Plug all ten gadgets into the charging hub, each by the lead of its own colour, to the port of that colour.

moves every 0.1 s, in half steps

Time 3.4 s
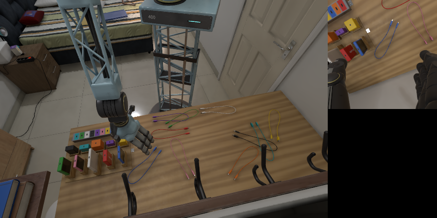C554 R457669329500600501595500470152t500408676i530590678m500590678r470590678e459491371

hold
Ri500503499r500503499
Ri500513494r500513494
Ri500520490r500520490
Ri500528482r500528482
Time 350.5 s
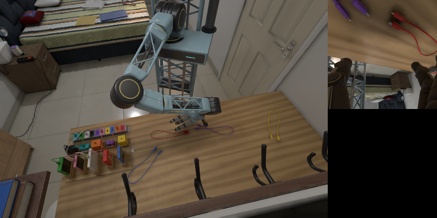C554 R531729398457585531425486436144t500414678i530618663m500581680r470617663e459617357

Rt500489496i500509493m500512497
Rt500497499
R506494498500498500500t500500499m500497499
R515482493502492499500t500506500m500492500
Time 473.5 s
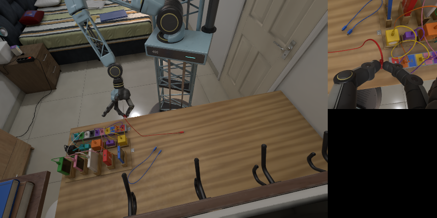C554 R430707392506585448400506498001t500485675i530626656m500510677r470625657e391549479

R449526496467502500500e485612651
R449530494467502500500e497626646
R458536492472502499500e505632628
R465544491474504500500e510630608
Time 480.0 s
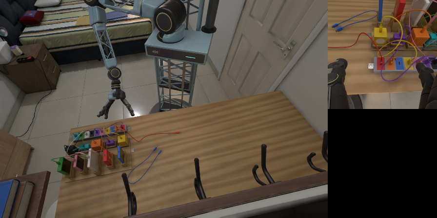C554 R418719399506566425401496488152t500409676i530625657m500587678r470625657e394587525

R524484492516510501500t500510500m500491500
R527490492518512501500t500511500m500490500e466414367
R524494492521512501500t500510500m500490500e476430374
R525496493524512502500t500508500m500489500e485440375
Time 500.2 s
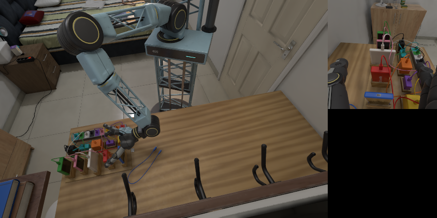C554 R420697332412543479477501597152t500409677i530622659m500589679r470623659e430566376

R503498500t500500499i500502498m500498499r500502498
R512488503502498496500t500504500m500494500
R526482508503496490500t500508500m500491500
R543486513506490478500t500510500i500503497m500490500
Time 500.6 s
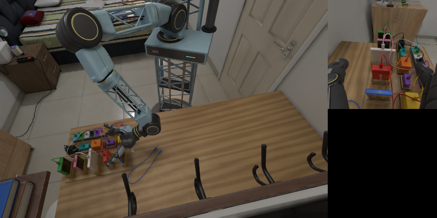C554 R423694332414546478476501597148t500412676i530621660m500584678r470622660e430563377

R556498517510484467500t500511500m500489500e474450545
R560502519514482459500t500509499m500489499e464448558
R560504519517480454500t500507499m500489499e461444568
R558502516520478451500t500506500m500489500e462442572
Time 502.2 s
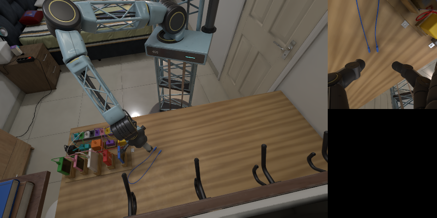C554 R466710344516596523427496568057t500450676i530621661m500530678r470622660e406568402

R527558502535482470500t500512500m500489500e502626460
R525564503536484472500t500512500m500494500e516628455
R524564504532486476500t500512500m500496500e528618451
R521560504527488482500t500513500e533600457
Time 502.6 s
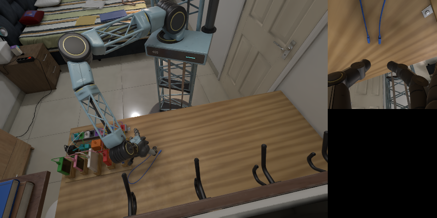C554 R472723345531581550418496557034t500463676i530621661m500521678r470622660e409595393

R512550503515492491500t500513500
R506540501t500506499m500498499
R500520500t500508497i500502498m500487495r500501499
Rt500502500i500504496m500500499r500503497
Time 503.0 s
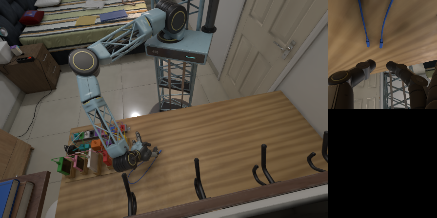C554 R473731346532576556416496554020t500474676i530620661m500517677r470621660e413606389

Rt500505500m500502501
R500500500500500500500t500506498i500503497m500494498r500502498
Rt500514495i500499501m500480492r500498501
R503504500t500501500i500505495m500503501r500504496
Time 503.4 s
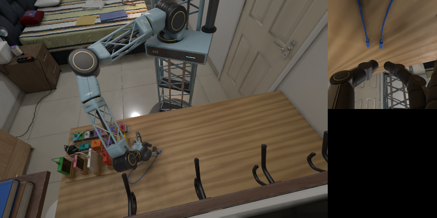C554 R473731346532576556416496554005t500481674i530619662m500509674r470619662e413606389

R505526506500502500500t500498502i500505496r500503497
R507552512500504500500t500495503r500504496
R506566511500506500500i500505496
R505564506i500504496
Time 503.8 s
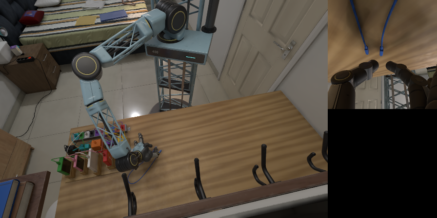C554 R475741348534576556417496556015t500479676i530622660m500518678r470616664e414612389

R504550505r500505496
R501534502
R500516500
Rr500505496
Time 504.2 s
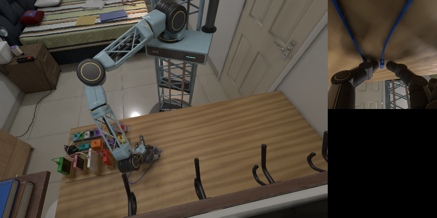C554 R475748348534576556418496557016t500480675i530624657m500519678r470620661e416618388

Rr500505496
hold
Rt500500501m500499500
Rt500504500m500496500
hold
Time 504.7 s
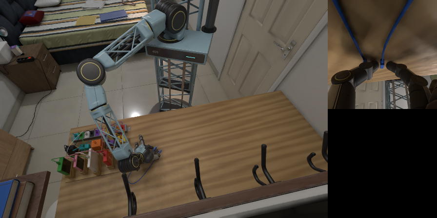C554 R475748348535576555418496557014t500480676i530625657m500518678r470623659e415618388

Rt500504500m500495500
R497504502t500505500m500495500
Rm500495500
Rt500505500m500495500
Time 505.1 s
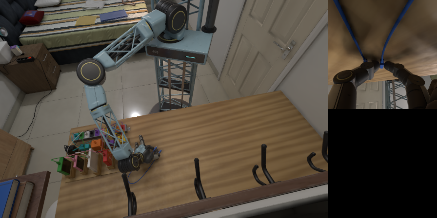C554 R475748348535576555418497557007t500482676i530625657m500513678r470623659e415618388

Rt500506498i500499501m500492497
Rt500518491i500495505m500474486r500499501
Rt500529484i500493506m500459473r500495504
Rt500532482i500493506m500456469r500491507
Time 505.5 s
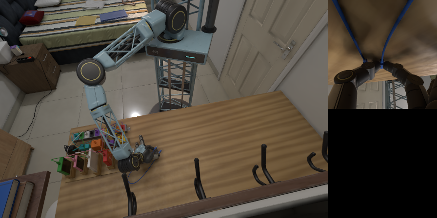C554 R475748348535576555418496557002t500485675i530621660m500511677r470621660e415618388

Ri500492506m500455469r500491507
Ri500492506r500492506
Ri500492506r500492505
Ri500492505r500492505
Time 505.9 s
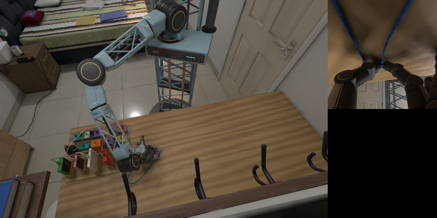C554 R475748348534576555418496557002t500485675i530615665m500510677r470611668e415618388

Ri500507494r500509493
Ri500517485r500517487
hold
Rr500510491
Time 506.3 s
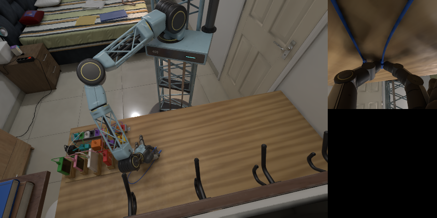C554 R475748348534576555418496557001t500486675i530627655m500511677r470622660e415618388

Ri500501499
Ri500497503
hold
hold
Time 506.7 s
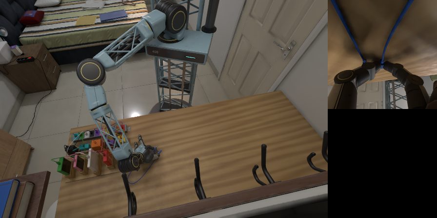C554 R475748348534576555418496557001t500486675i530627655m500511677r470626655e415618388

hold
hold
R498480501
R498458507
R494440528500490500500
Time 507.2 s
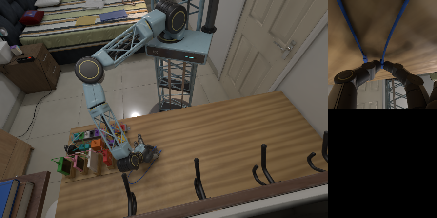C554 R475744349534576555418496557001t500486675i530627655m500511677r470626655e414615389

R490432549500476500500
R486432564500462500500
R486438574500450500500
R488446575503444500500
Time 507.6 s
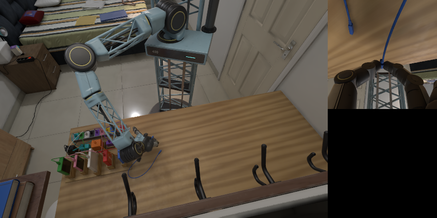C554 R472730362519577561406496533001t500486675i530627655m500511677r470626655e410600391

R486452574503442500500
R485456572503442500500
R485456572503442500500
R485458569503442500500
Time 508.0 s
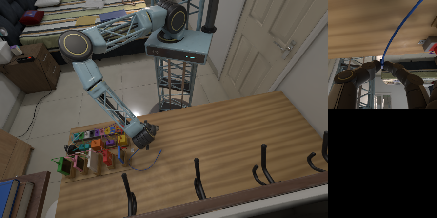C554 R467720377492577564400496491001t500486675i530627655m500511677r470626655e412586389

R483462563500446500500
R488476540500466500500
hold
R500500500503498500500
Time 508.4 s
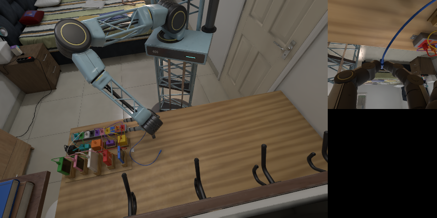C554 R464715386476577559406496466001t500486675i530627655m500511677r470626655e414578389

hold
R499498506501496502500
R486484528500476500500
R472468549499454498500
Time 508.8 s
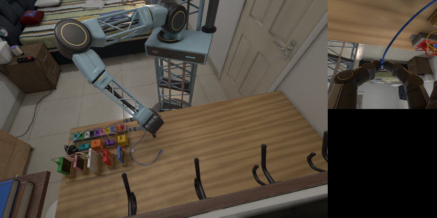C554 R463714388471576558409497459001t500486675i530627655m500511677r470626655e415576388

R458462557489448493500
R452464552482450486500e468424570
R447472539478458482500e455428595
R448478528478466479500e450434609
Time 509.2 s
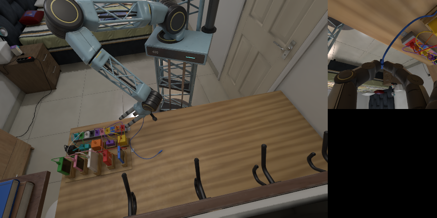C554 R453707398461585535430497429001t500486675i530627655m500511677r470626655e409560402

R449484516480470477500e460430609
R449488509479474476500e472430610
R450492504480478475500e470440622
R449494499481484472500
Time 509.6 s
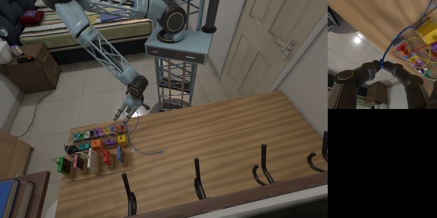C554 R443704400472595515445497416001t500486675i530627655m500511677r470626655e401546426

R448498495480494470500
R446500489478502469500
R443502486476514466500e480488627
R441504485475526464500e478504628
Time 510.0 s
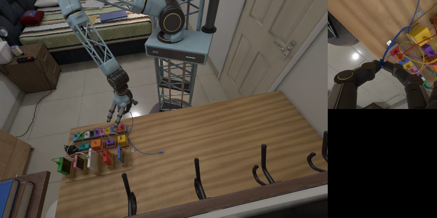C554 R432704398495600500444497417001t500486675i530627655m500511677r470626655e396540452

R438504485472534464500e478520628
R439506484469538466500e478540631
R442508484468542469500
R442510487466544473500
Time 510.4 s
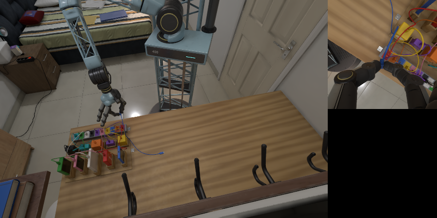C554 R420705394517596478424498435001t500486675i530627655m500511677r470626655e392548479

R443514486466544476500
R446518486463546478500
R447522483463546481500
R447532483462546484500
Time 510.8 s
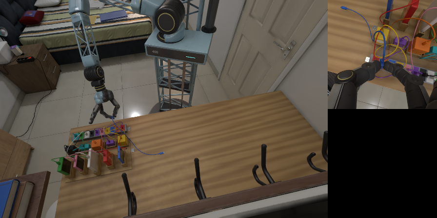C554 R409708390520584449407499463001t500486675i530627655m500511677r470626655e390567506

R454540483462544487500
R466544486468536492500e486520468
R476544488475530494500e482516453
R481544492485520497500e485530464
